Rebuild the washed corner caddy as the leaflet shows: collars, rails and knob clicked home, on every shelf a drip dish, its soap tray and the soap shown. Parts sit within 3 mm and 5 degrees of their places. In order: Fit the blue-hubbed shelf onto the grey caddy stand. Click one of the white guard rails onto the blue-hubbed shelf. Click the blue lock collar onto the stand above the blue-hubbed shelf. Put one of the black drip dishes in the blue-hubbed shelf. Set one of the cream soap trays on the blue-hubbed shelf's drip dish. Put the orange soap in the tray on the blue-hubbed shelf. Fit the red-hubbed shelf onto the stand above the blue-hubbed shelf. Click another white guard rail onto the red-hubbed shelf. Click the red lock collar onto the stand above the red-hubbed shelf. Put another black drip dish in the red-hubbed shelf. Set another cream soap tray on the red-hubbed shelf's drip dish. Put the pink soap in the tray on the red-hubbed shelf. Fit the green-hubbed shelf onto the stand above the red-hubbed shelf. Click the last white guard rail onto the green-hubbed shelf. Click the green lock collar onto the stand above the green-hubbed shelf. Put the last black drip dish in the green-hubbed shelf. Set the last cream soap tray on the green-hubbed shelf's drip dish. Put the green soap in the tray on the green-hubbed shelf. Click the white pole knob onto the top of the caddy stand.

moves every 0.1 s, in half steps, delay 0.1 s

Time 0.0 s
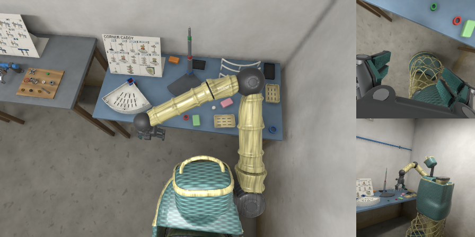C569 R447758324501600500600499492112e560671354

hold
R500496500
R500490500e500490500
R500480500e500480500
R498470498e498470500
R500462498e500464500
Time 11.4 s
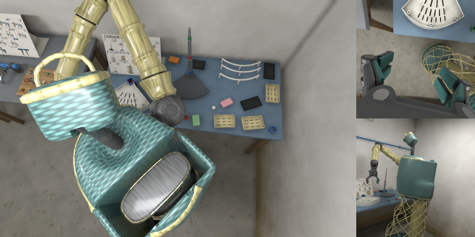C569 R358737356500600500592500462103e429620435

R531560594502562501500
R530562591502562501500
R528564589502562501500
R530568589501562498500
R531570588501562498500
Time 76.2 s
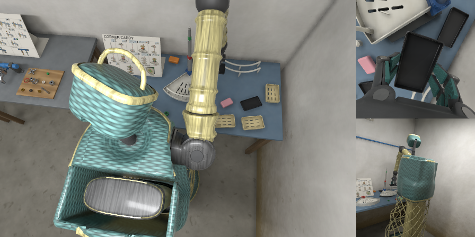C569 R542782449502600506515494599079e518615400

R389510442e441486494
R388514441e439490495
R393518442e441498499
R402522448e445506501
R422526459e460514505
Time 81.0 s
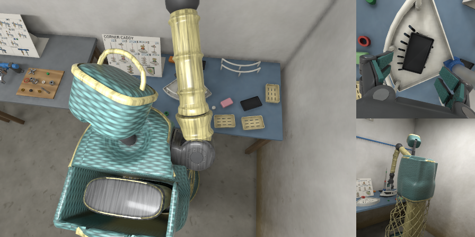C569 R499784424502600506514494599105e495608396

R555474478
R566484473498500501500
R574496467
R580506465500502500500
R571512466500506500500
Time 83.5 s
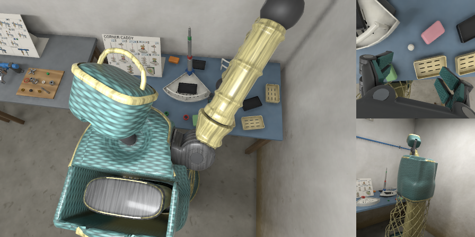C569 R546785381501600499584499446105e572610376

R510510464500562500500
R510510464500562500500
R511510466500562500500
R509512467500558500500
R509516470500554500500e579558428
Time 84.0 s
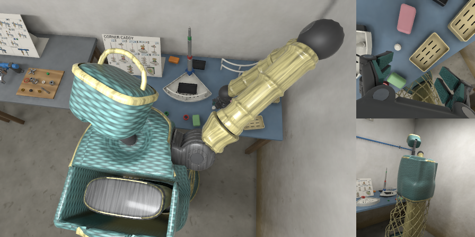C569 R549788371501600499539499408105e600622356

R510520472500544500500
R512522475500534500500
R510522483500522500500
R506522491502510499500
R504514495
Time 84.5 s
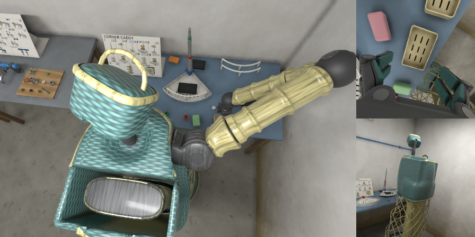C569 R552793364500600499502499400105e616636341

R502502499500500500500
R498498501
hold
R500502500
R507520503
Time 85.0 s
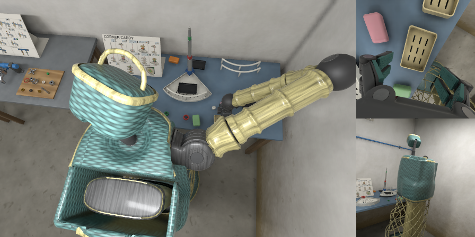C569 R553795364500600499501499400105e617638340

R514540503
R520560501
R522568500e516564509
R518562498e515560504
R513550498e513548501
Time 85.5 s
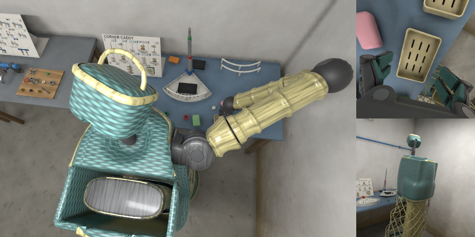C569 R557807364500600499501499400105e619649343

R509534499e509534499
R507520500e504518499
R503510501e503510498
Re502504499
hold
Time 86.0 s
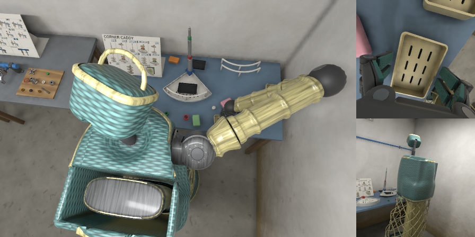C569 R560816364500600499501499400105e621657344

hold
R500500500500500500474
R498500501
hold
R499498498
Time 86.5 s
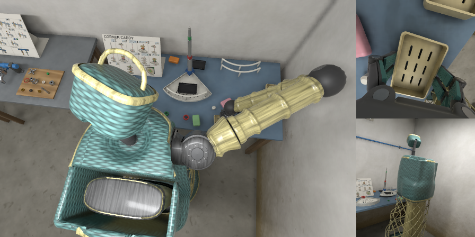C569 R559816364500600500501500400089e621657344

hold
R498500501
hold
R500500500
hold
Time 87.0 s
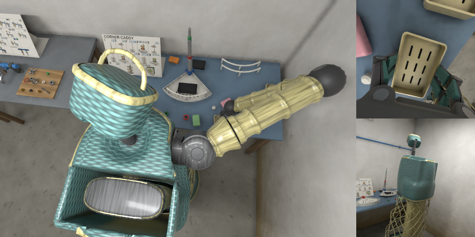C569 R559816364500600500501500400085e621657344

R499498498
R499482498
R498462501e497466488
R492450506e489454495
R483448514499502498500e484452506
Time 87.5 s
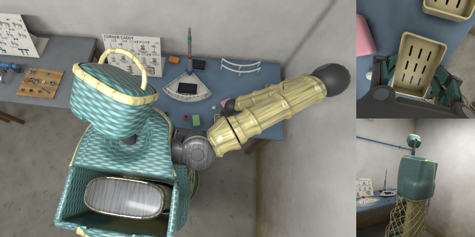C569 R559811364500600500501500400085e621653342

R467444530499504498500
R454438546502504499500
R440432557503506501500
R428430565503508501500
R424432570503508501500e448452552
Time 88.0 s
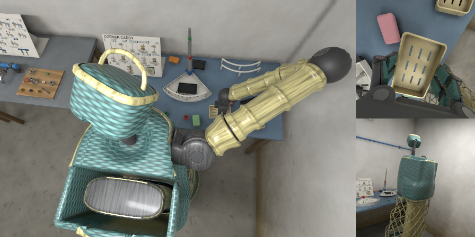C569 R548794376501600501496501400085e614639348

R423434571503508501500e447456547
R423436571504510502500
R423438571504508502500
R426444569503506501500
R431452566503506501500
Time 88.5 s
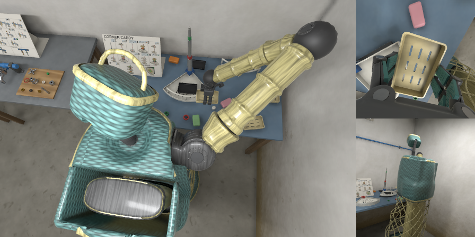C569 R527776395501600504488504401085e598626362

R438462559
R445470554
R448480552
R450488551
R452498547
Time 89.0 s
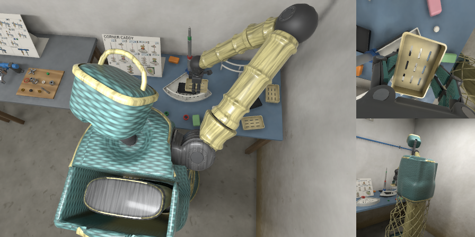C569 R510768410501600504486504401085e583619373

R457508541
R464518536
R471528532
R473540528
R478552524
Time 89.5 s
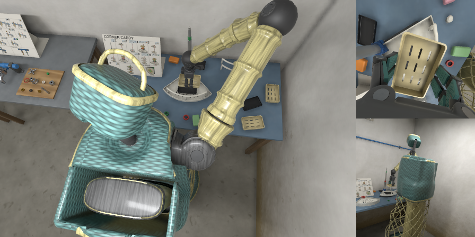C569 R500773421501600504486504401085e572623384

R485562520
R490568514
R496568508
R498560504
R499544503
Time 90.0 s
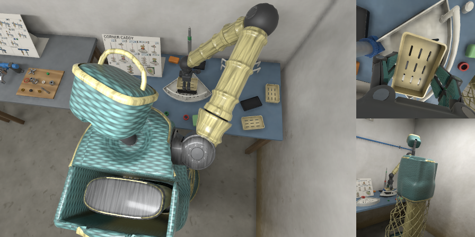C569 R497790425501600504486504401085e565636395

R500528500
R498514501
hold
R500502500
R502500499
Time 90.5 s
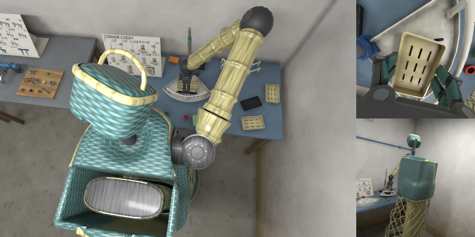C569 R496796426501600505486505401085e563641399

hold
hold
R500502500
R502506499
R502512499
R500518500
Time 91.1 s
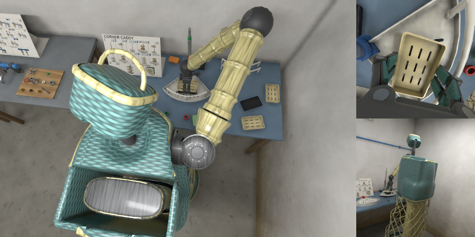C569 R497797425501600504486505401085e564642399

R498520501
R498518501
R500512500
R500508500
hold
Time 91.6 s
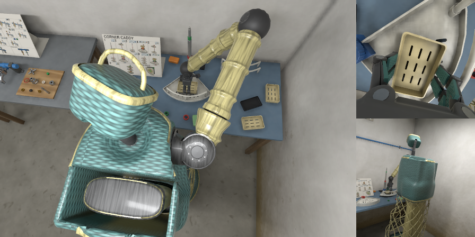C569 R497802425501600504486504401085e563645400

R498502501498500501513
hold
hold
hold
hold
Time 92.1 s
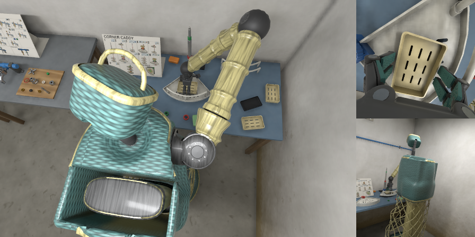C569 R497802426500600504486504401098e563646401

hold
R502478499
R501454497e512468482
R501434497e517454474
R499428496499500498470e519448471
R504430495e518450469
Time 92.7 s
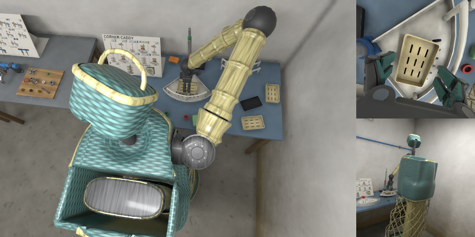C569 R497791425500600504486504401098e565640397

R509440489500500500500
R519448485
R527456482
R533464480
R537470475
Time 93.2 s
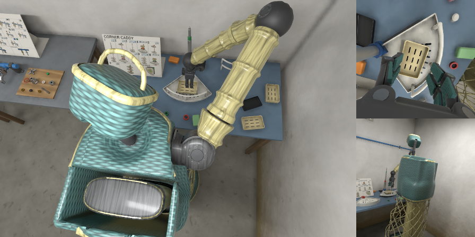C569 R502777422500600504486504401068e572628387

R546476472
R553482467
R564488462
R574494455
R581498453
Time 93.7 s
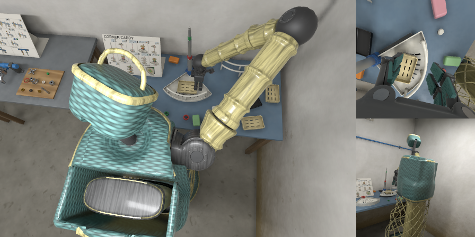C569 R517771413500600504486504401068e585623374

R585500450
R575500454
R559500463
R543500474
R526500485
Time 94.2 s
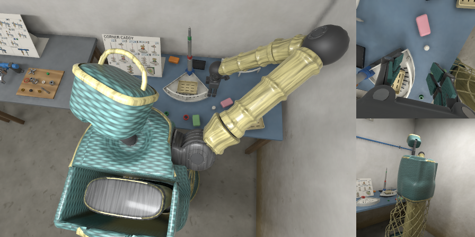C569 R537771401500600504486504401068e601623355

R512500492
hold
hold
hold
hold
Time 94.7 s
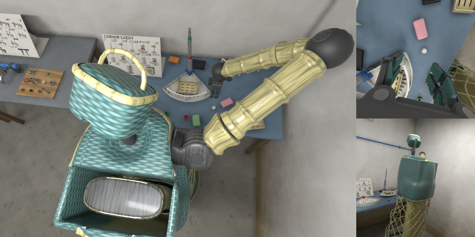C569 R539771399500600504486504401068e604623351

hold
R498500501500502500500
R497500499500504500500
R496500498498508501500
R495500496498512501500e493496504
R495500496497516502500
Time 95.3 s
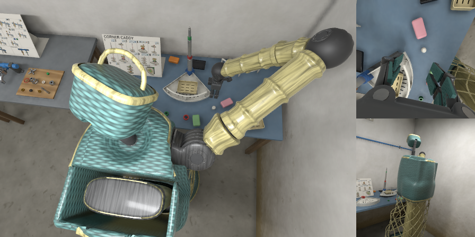C569 R539771399500600503481503402068e603623352

R494500494496520501500e489492509
R494502492496524501500e485488513
R493502490495528503500e483486511
R493502490495532503500e485488510
R493502490494536502500e485488513
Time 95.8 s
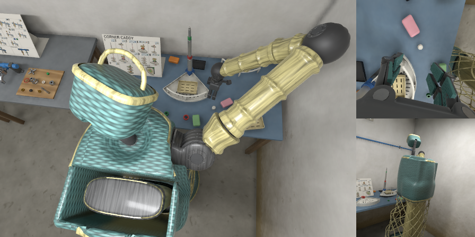C569 R538772397498600499460499409068e600620354

R492502488492540503500e480484513
R491502489492542503500e478484515
R489502488491546501500e478486515
R489500488490550499500e475484517
R492500488492552498500e473482518
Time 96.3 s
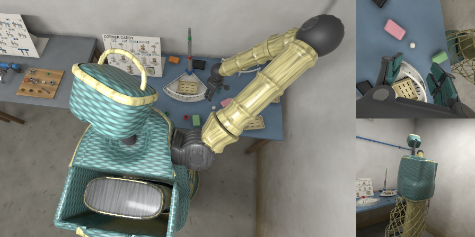C569 R535773394496600493426492433068e595616358

R492502491492556498500e473482518
R491502489492558498500e471484517
R492500491491560497500e469482518
R493498493491564497500e468482517
R493500493491566497500e466482518
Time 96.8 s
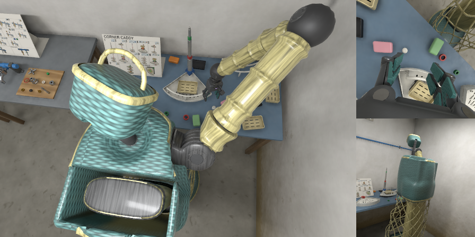C569 R533773391493599488402491483068e587611363

R494500494491566494500
R495500496491566494500
R495500496491568494500
R496500498492570491500
R497498502492570491500
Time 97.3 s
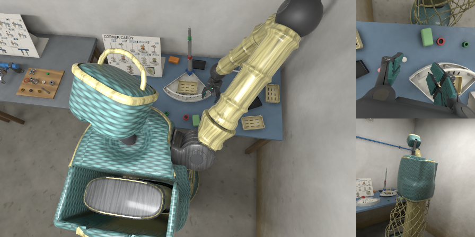C569 R532773390490599486412498547068e577606368

R498498504492570491500
R502498503494568492500e466486513
R503498505496568491500e463486513
R503498505496568491500
R503498508496568491500e460486512
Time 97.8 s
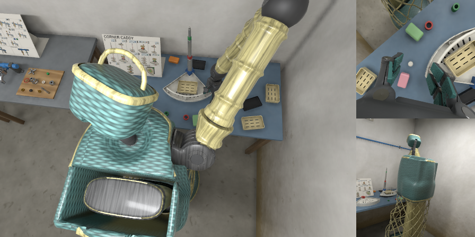C569 R532773391490599487460508591068e566602372

R504498509496566491500e463488513
R505498511498562489500e463488513
R507496510499560491500
R508496509500560493500
R509496510502558492500
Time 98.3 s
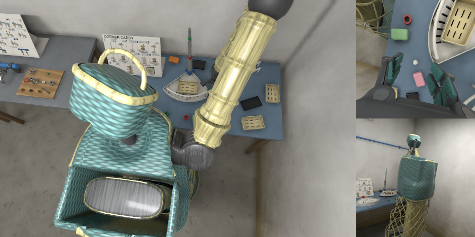C569 R534772394492599490521511597068e556598375

R506498513502554492500e462490511
R508498512502550492500
R509496511501546494500
R509496511501542494500
R508496509503540493500
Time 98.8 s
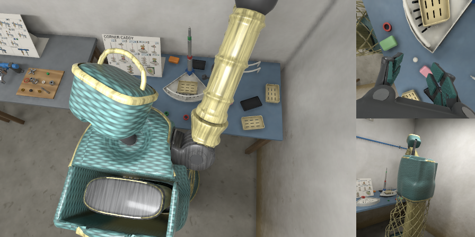C569 R536771397495600495565507576068e547596378

R508496509504536495500
R506496508502530496500e488496501
R507498507502526496500
R504498507503522498500
R503496505503518498500
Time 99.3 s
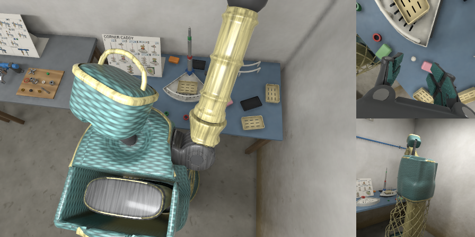C569 R539771399499600499585502552068e541594379

R502496503502514499500
R501498502502510499500
R503500501
hold
hold
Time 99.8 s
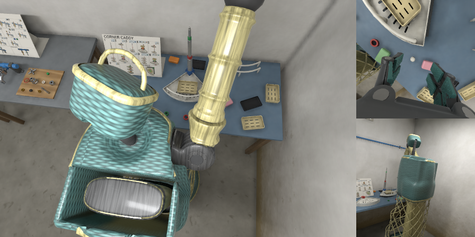C569 R539770400500600500590500544068e538594379

hold
B500500505
B500500515
B500500528
R497500502 B500500541
R495500503 B500500552
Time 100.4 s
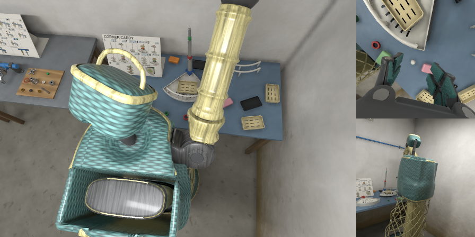C569 R534770404500600501588500548068e534594383

B500500561
B500500568
B500500572
B500500574
B500500574
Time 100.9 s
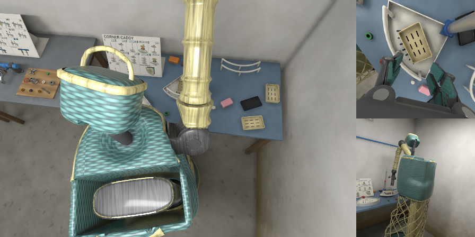C569 R502770421500600500574500567068e507594401

B500500570
B500500563
B500500555
R500498500500500500500 B500500545
R502500500 B500500533
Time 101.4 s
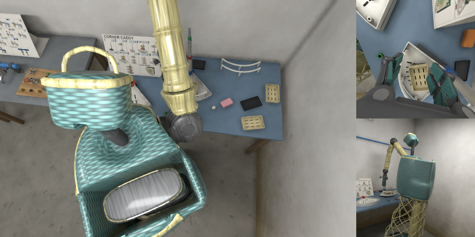C569 R465770430500600500555500584068e475594411

B500500520
hold
R504498498
hold
hold
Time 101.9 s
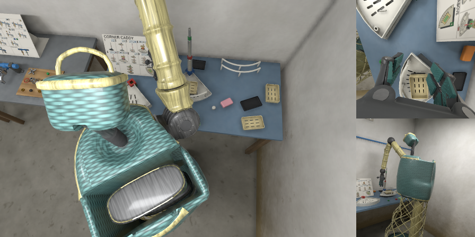C569 R455770430500600500549500587068e466594413

R498500500
hold
hold
R508500520
R516502544
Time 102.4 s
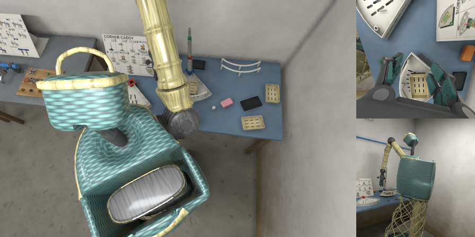C569 R455770431500600500549500587068e466594413

R525506572
R533510594
R537516610
R539526616500498498500
R537540614
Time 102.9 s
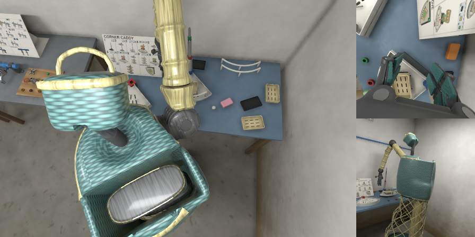C569 R464773455500600500549501587068e482600421

R535552608
R533560598
R529560588
R521552572500500498500
R515540556
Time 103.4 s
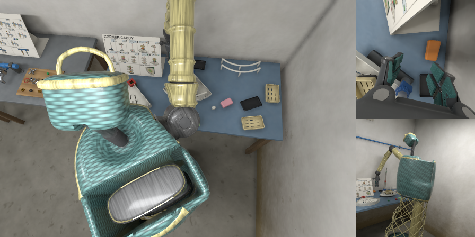C569 R473788482501600498548501588068e495620435

R510528538502500500500
R506516522
R502506508e508510504
R498500502e506502500
hold
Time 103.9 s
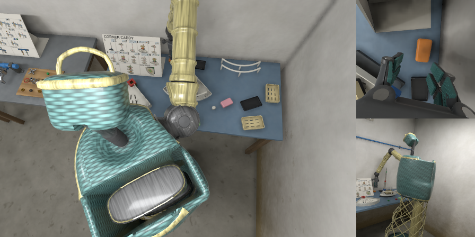C569 R475794490501600498548501588068e499630439

hold
hold
hold
R502508514500496500500
R502518530500488500500
R498534532500482500500
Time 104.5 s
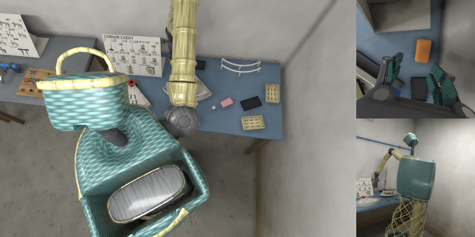C569 R475795491501600499547501588068e499631440

R492548528502478500500
R488556516502482500500
R484558508500488500500e498556518
R486552504500494500500e510552514
R488542504
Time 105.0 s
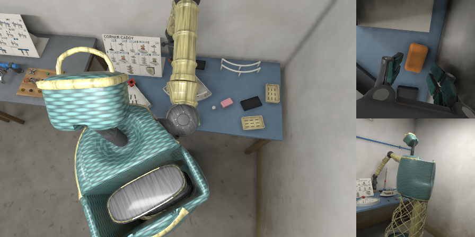C569 R473808497501600498532501595068e500646445

R490528502
R494516500
R496506498
R498502498
hold
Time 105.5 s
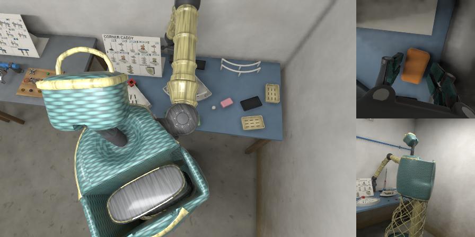C569 R471815498501600499531501595068e500653447

R498500500500500500470
hold
hold
hold
hold
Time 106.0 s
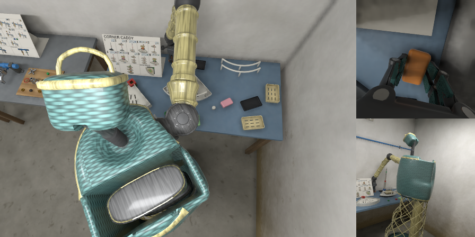C569 R471815498501600499531501595050e499653447

hold
R500478500
R500454498500498500500
R498428496500492500500
R498414496500482500500
R498414494500470500500
